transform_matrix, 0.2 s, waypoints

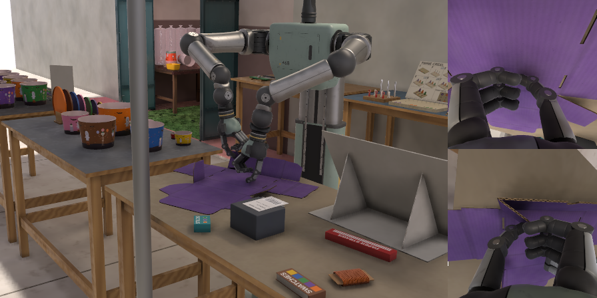R 499 -65 71, -5 20 -98, -22 95 21, 0, tips 0 -1 145, 23 11 108, 0 12 108, -23 11 108. L 591 70 19, 16 -12 -98, -1 99 -12, 0, tips 0 -1 144, 23 -11 108, 0 -11 108, -23 -11 108. Base. Camera 2153 1114 625, -78 -58 -25, -60 80 1
right matrix: -0.973 -0.223 -0.051 0.499 -0.229 0.953 0.199 -0.065 0.004 0.205 -0.979 0.071; gripper: 0.000; thumb: 0.000 -0.001 0.145; index: 0.023 0.011 0.108; middle: 0.000 0.012 0.108; ring: -0.023 0.011 0.108
left matrix: -0.988 -0.006 0.156 0.591 -0.025 0.993 -0.119 0.070 -0.154 -0.121 -0.981 0.019; gripper: 0.000; thumb: 0.000 -0.001 0.144; index: 0.023 -0.011 0.108; middle: 0.000 -0.011 0.108; ring: -0.023 -0.011 0.108
base: 0.000 0.000 0.000

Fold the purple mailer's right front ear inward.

right matrix: -0.973 -0.223 -0.054 0.485 -0.229 0.952 0.201 -0.060 0.007 0.208 -0.978 0.069; thumb: 0.000 0.000 0.145
left matrix: -0.990 -0.005 0.142 0.585 -0.020 0.994 -0.106 0.074 -0.141 -0.107 -0.984 0.005; gripper: 0.013; thumb: 0.000 0.020 0.152; middle: 0.000 -0.012 0.108
